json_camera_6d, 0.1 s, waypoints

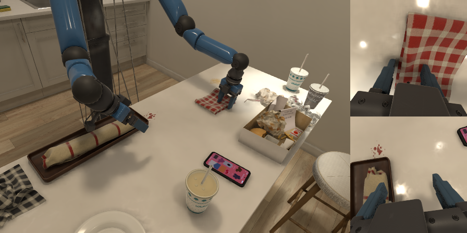R -141 16 781, 40 39 83, 72 42 -55, 94. L 244 -66 1108, -14 74 66, -67 -56 49, 53. Base. Camera 1560, 9 -77 -63
{"right": {"position": [-0.141, 0.016, 0.781], "rotation": [0.561, -0.820, 0.113, 0.723, 0.420, -0.548], "gripper": 0.094}, "left": {"position": [0.244, -0.066, 1.108], "rotation": [-0.727, 0.375, -0.576, -0.673, -0.556, 0.488], "gripper": 0.053}, "base": [0.000, 0.000, 0.000]}

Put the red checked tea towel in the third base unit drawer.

{"right": {"position": [-0.142, 0.016, 0.781], "rotation": [0.561, -0.820, 0.113, 0.723, 0.420, -0.548], "gripper": 0.094}, "left": {"position": [0.243, -0.061, 1.111], "rotation": [-0.727, 0.377, -0.575, -0.676, -0.545, 0.497], "gripper": 0.053}, "base": [0.000, 0.000, 0.000]}
